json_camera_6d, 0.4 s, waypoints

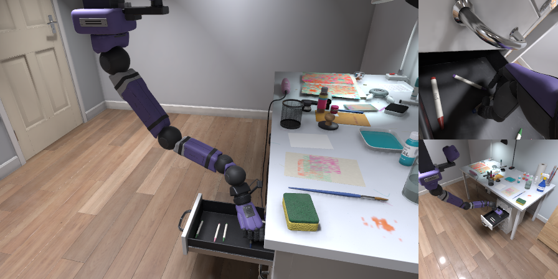R 169 355 999, 13 87 48, 30 43 -85, 8, tips 17 27 104, 18 65 105, 6 36 87, -8 31 79, -18 32 71. Base. Camera 803, -2 -88 -47
{"arm": {"position": [0.169, 0.355, 0.999], "rotation": [0.946, -0.253, 0.204, 0.299, 0.430, -0.852], "gripper": 0.008, "thumb": [0.017, 0.027, 0.104], "index": [0.018, 0.065, 0.105], "middle": [0.006, 0.036, 0.087], "ring": [-0.008, 0.031, 0.079], "little": [-0.018, 0.032, 0.071]}, "base": [0.000, 0.000, 0.000]}

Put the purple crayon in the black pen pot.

{"arm": {"position": [0.175, 0.358, 0.998], "rotation": [0.945, -0.247, 0.213, 0.303, 0.421, -0.855], "gripper": 0.003, "thumb": [0.018, 0.032, 0.103], "index": [0.018, 0.062, 0.104], "middle": [0.006, 0.036, 0.087], "ring": [-0.008, 0.032, 0.078], "little": [-0.018, 0.033, 0.071]}, "base": [0.000, 0.001, 0.000]}
